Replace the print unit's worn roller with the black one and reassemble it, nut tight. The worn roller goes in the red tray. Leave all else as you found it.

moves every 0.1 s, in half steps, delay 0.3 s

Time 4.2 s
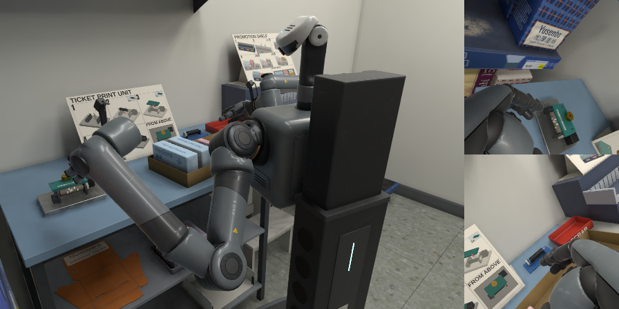C523 R492589549411545505511511599096t517487622i529606624m506607625r482607621e610562561 L411584437486540591585459532096t517513622i529394624m506393625r482393621e494623380

hold
R500496500 L500496500
R500486500e500486500 L500486500e500486500
R500472500e500470500 L500472500e502472500
R500460500e500460500 L500460500e500460500
R502452500e500456500 L500452500e496454498
R500448500e500454500 L500448500e494452497
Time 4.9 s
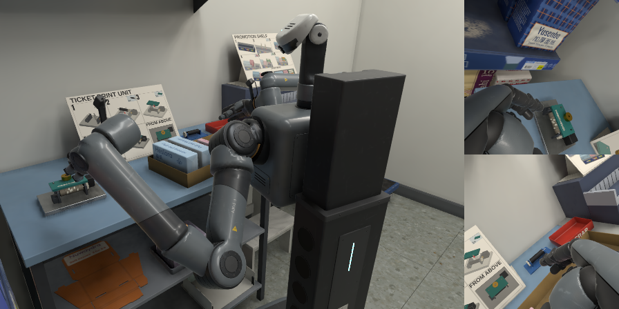C523 R492586549411545505511511599096t517487622i529606624m506607625r482607621e610561561 L411582437486540591585459532096t517513622i529394624m506393625r482393621e494622380

R500452500e500454500 L500452500e496454498
R500456500e500458500 L500456500e500458500
R500458500e500458500 L502456500e500458500
R500458500e500458500 L502458500e502458500
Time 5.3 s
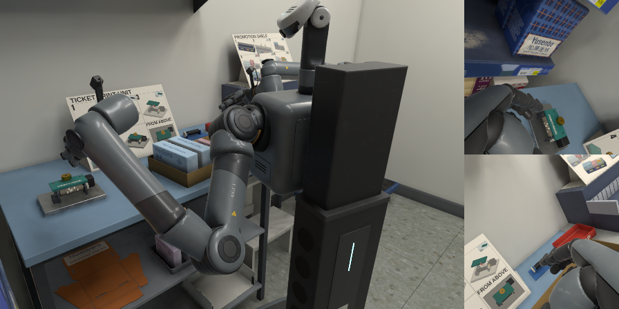C523 R492576549411546505511511599096t517487622i529606624m506607625r482607621e610551561 L411571437486540591585459532096t517513622i529394624m506393625r482393621e493612379

R500458500e500458500 L500460500e500458500
R500462500e500460500 L500462500e502462502
R500462500e500460500 L500460500e502460502
R500460500e500458500 L500458500e502458500
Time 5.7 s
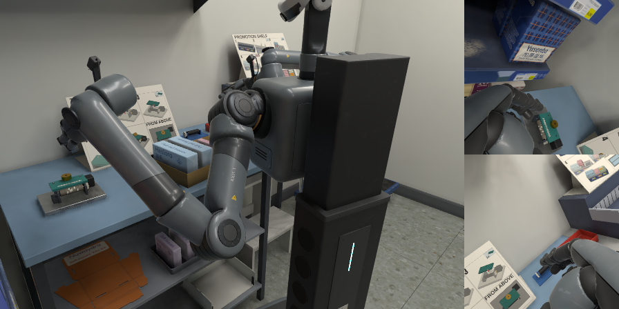C523 R492566549411546505511511599096t517487622i529606624m506607625r482607621e610542561 L411562437486540591585459532096t517513622i529394624m506393625r482393621e493602379

R500462500e500460500 L500462500e504460502
R502474500e500468500 L500474500e507470505
R500488500 L500488500
hold
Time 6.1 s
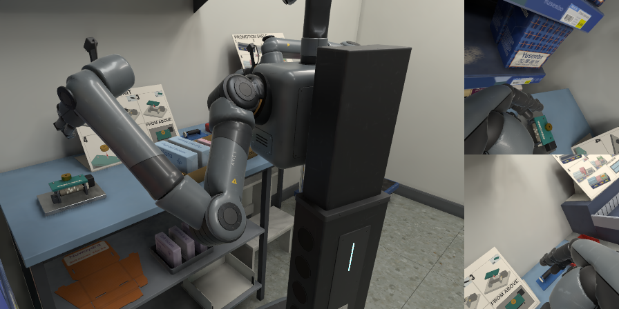C523 R492557549411545505511511599096t517487622i529606624m506607625r482607621e610533561 L411553437486540591585459532096t517513622i529394624m506393625r482393621e493593379

hold
hold
hold
hold
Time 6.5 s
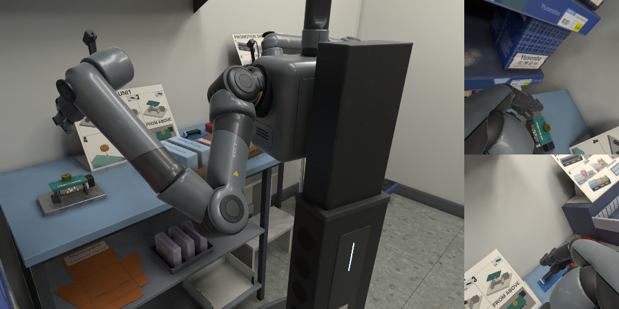C523 R492555549411545505511511599096t517487622i529606624m506607625r482607621e610529562 L411551437486540591585459532096t517513622i529394624m506393625r482393621e494589380

B500500503
B500500509
B500500518
B501500527
L500500496 B501500535
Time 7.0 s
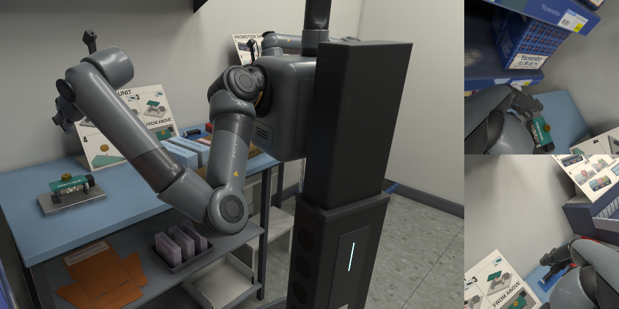C523 R492555549411545505511511599096t517487622i529606624m506607625r482607621e610529562 L411551436485540591585459532096t517513622i529394624m506393625r482393621e494589380

R498500498 B500500542
B500500548
B501500554
B501500559
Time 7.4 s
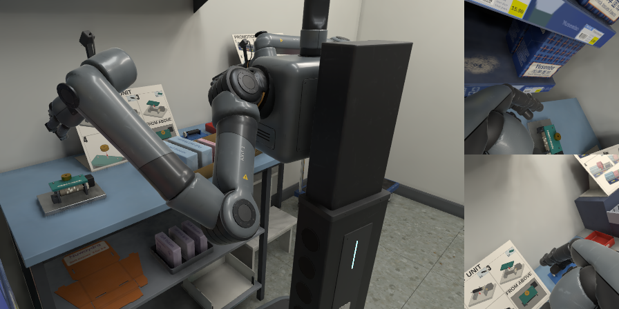C523 R483555543411545497502511599096t517487622i529606623m506607625r482607621e601529565 L412551423477540589582459539096t517513622i529394624m506393625r482393621e499589376

L500500500 B501500565
B501500570
B502500574
L500500498 B502500577
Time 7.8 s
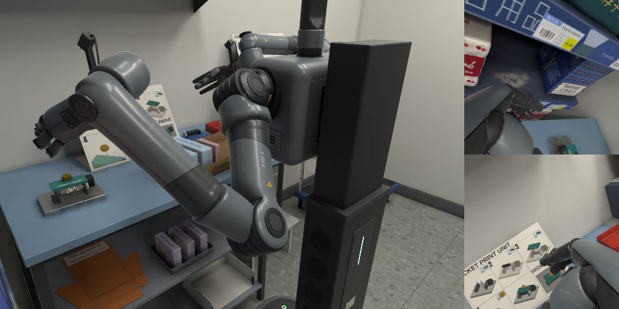C523 R467555529413545482485511598096t517487622i529606623m506607625r482607621e581529571 L418551399463540584574459553096t517513622i529394624m506393625r482393621e511589368

B501500580
B501500582
R500498498 L502498498 B501500583
B501500584
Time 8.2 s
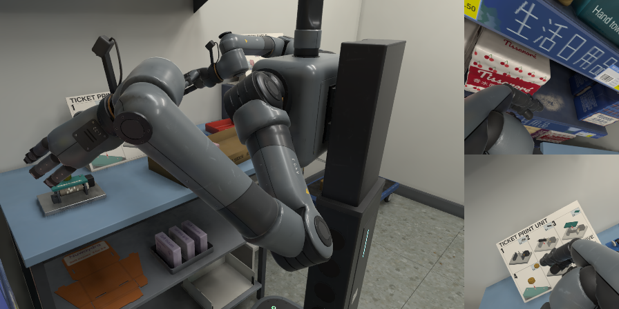C523 R450555507419545462463511592096t517487622i529606623m506607625r482607621e552529574 L432551370445540573560459568096t517513622i529394624m506393625r482393621e529589360

B501500583
B502500581
B502500579
B501500577
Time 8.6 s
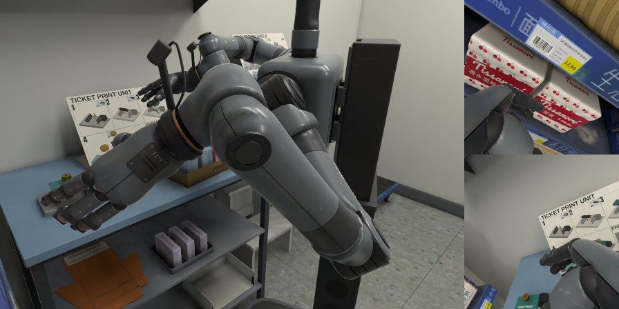C523 R438555479431545443441511580096t517487622i529606623m506607625r482607621e520529569 L455551341428540557541459581096t517513622i529394624m506393625r482393621e552589356

B501500573
B501500569
B501500564
R500500502 B501500558
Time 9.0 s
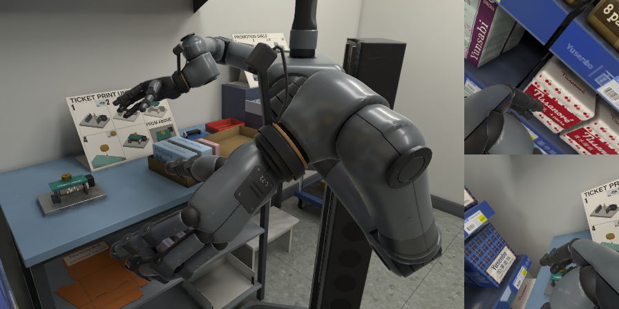C523 R434555451447546429424511564096t517487622i529606623m506607625r482607621e491529557 L482551321417540539521459588096t517513622i529394623m506393625r482393621e573589358

L498500502 B501500551
B501500544
R500500502 B501500537
B500500531
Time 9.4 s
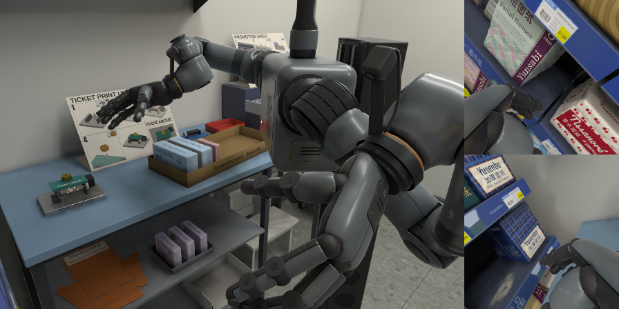C523 R435555428461546420413511549096t517487622i529606623m506607625r482607621e471529543 L507551309411540522504459591096t517513622i529394623m506393625r482393621e590589364

R500500502 B500500523
L500500502 B500500515
R500500502 L498500502 B500500507
hold
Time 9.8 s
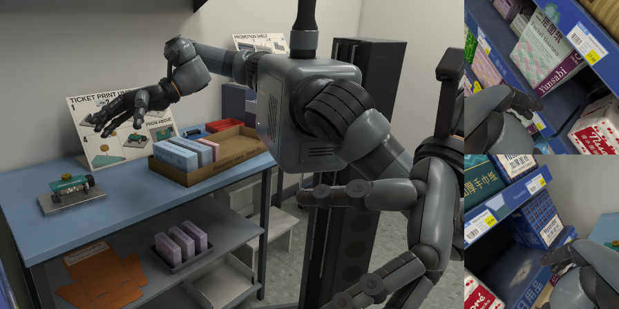C523 R437555415470546416409511539096t517487622i529606623m506607625r482607621e460529532 L522551305409540512494459591096t517513622i529394623m506393625r482393621e599589368

R500500502
hold
hold
hold
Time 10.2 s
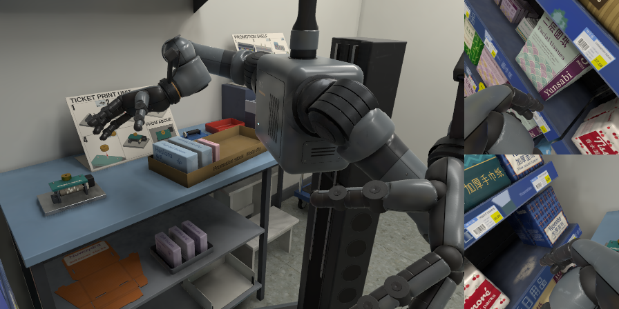C523 R438555413472545416408511537096t517487622i529606623m506607625r482607621e457529529 L525551304409540510492459591096t517513622i529394623m506393625r482393621e602589370

hold
Rr501487501
Rr503461495
Rr505439469
Rr504447452
Rr501473452
hold
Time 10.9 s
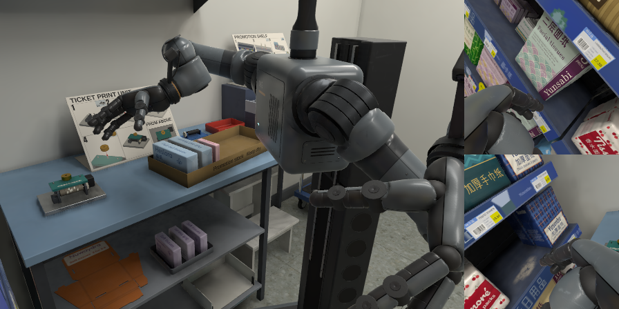C523 R438555413471545416408511537096t517487622i529606623m506607625r483592622e458529530 L525551305409540510492459591096t517513622i529394624m506393625r482393621e602589370

Rr500500490
Rr500500497
R502502498498500498500
R507508495495498491500 L502500500
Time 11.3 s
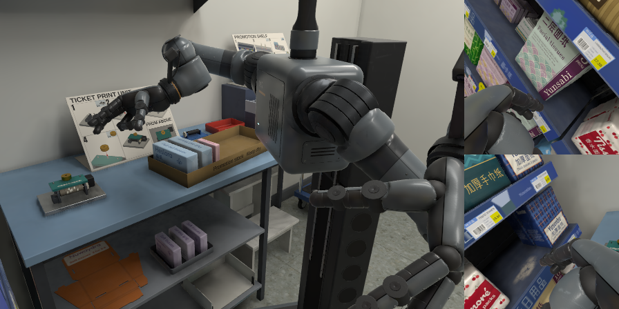C523 R438555413471545416408511537096t517487622i529606623m506607625r487540570e458529530 L525551305409540510492459591096t517513622i529394624m506393625r482393621e601589370

R513518490488498478500
R520526484480498465500e500518504
R529530479470496452500e503520506
R539530475461498437500e505526511
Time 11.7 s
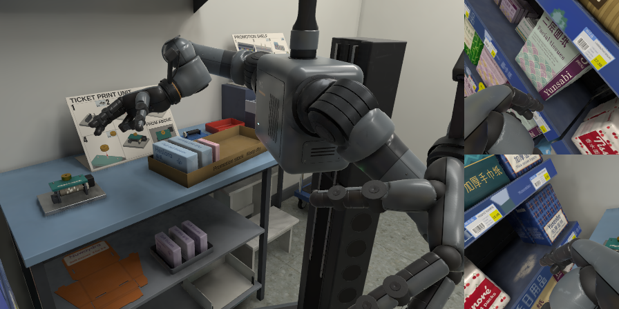C523 R439555413472545415408513537096t517487622i529606623m506607625r487540567e457529530 L525551305409540510492459591096t517513622i529394623m506393625r482393621e601589370

R544526471455502422500e505532511
R546516467446508409500e507542511
R540498467440514398500e508548515
R530480471433520387500e514550520 Le500500500
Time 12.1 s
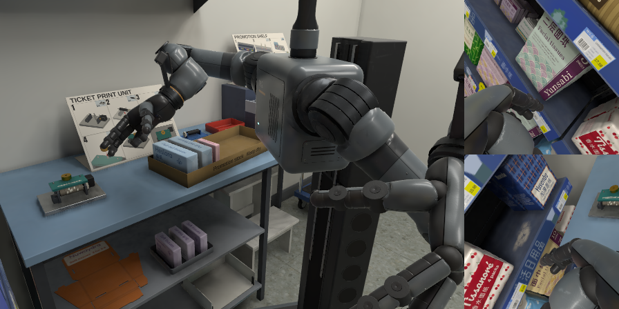C523 R446562408489533406420553528096t517487622i529606623m506607625r487540567e458534531 L525551305409540510492459591096t517513622i529394623m506393625r482393621e601589370

R507462479428528379500e519552524 L498498500
R477450489427536370500e521554523
R443448501424542364500e524560521
R407452519420548363500e528558519
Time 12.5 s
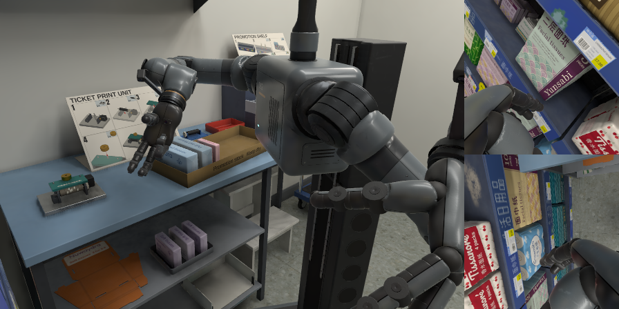C523 R455561400490496401484599498096t517487622i529606623m506607625r487540567e459544534 L525551304409540510492458591096t517513622i529394623m506393625r482393621e602589369

R376468542420552363500e532558520
R353492565419556367500
R342522588421560374500
R344552606421564384500
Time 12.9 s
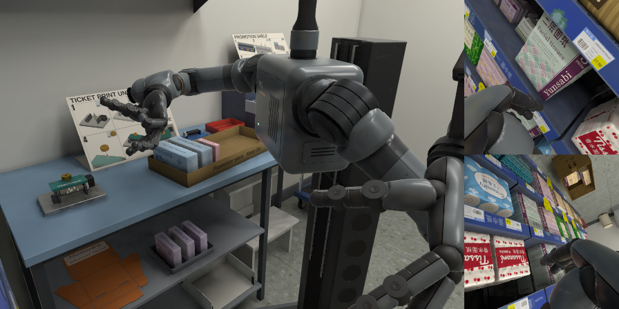C523 R442549401443478421562553442096t517487622i529606623m506607625r487540567e464555538 L525551304409540511492459591096t517513622i529394623m506393625r482393621e602589370

R354580622424568394500e538546517
R374602630431568405500e536536516
R400610631439566418500e535534514
R427614624448562431500e531530512
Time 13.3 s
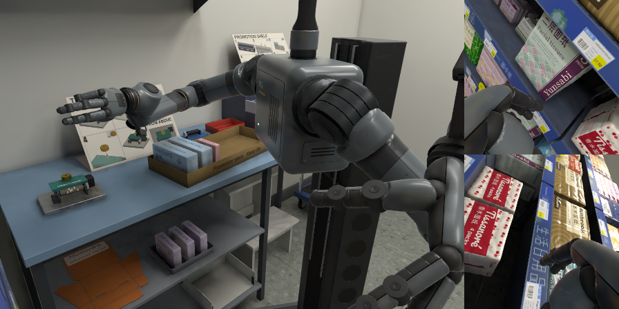C523 R407554419412519457531454417096t517487622i529606623m506607625r487540567e471567543 L525551305409540511492459591096t517513622i529394623m506393625r482393621e602589369

R448608611458556445500e525524507 L502500500
R467592593469548458500e521518507
R481572570478536469500e516512504
R492548547484524480500e510508503
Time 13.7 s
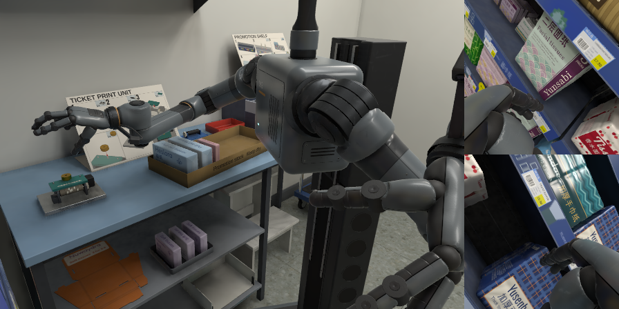C523 R384578447424561478455426451096t517487622i529606623m506607625r487540567e479574546 L525551305409540511492459591096t517513622i529394624m506393625r482393621e602589369

R497524524493514489500
hold
hold
R496500503498510496500t500502501i500498501m500498500
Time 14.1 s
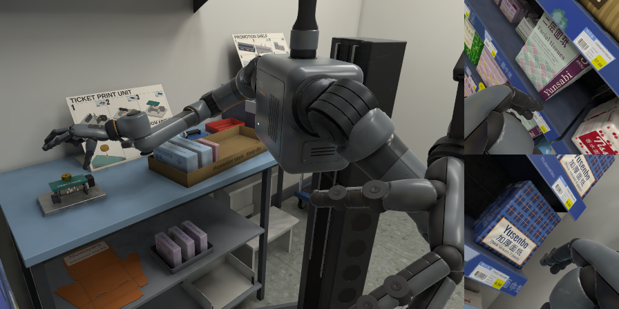C523 R380595463436576484427435481096t517487622i529606623m506607625r487540567e482576547 L525551305409540510492459591096t517513622i529394623m506393625r482393621e602589370

R489500507495520489500t500507502i499493501m500492500
R485500510492530481500t500511502i499489501m500488500
R482502512493538477500t500510501i499488500m500488500
R480502512491542477500t500512500i499488500m500488500
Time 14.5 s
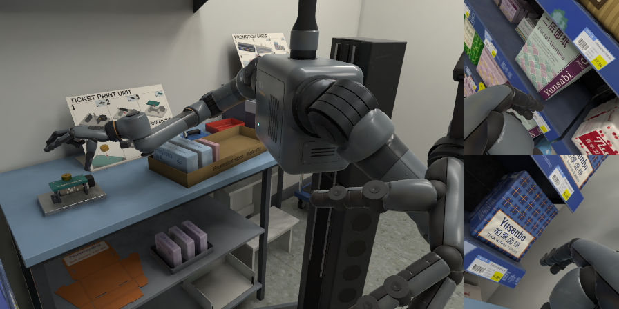C523 R379596464438577487424437485096t517487622i529606624m506607625r487540567e482577547 L525551305409540510492459591096t517513622i529394623m506393625r482393621e602589370

R478502513491544475500t500510500i499488500m500488500
R478502517491544475500t500510500i499488500m500488500e460498447
R480500518491542475500t500512500i499488500m500488500 L498500500
R480500516491542475500t500511500i499494500m500489500
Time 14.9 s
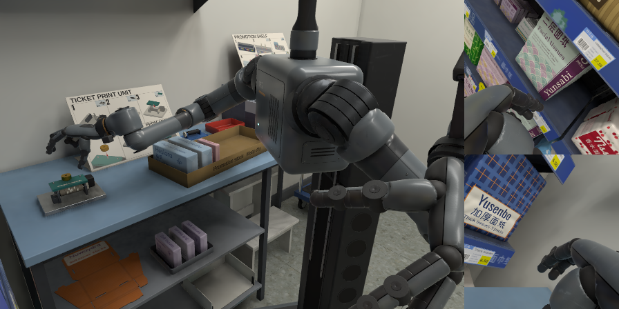C523 R375597467449586496414450511076t517500624i528591625m506593625r487540567e476579539 L525551304409540510492459591096t517513622i529394623m506393625r482393621e602589370

R478502513491544475500t500510500i500495500m500495500
R478500515491544477500t500498500i500499500m500499500
R478502515493542477500t500510498i499491499m500494498r500500499 L500500500
R478502517491542475500t500501500i500498500m500498500r500499500
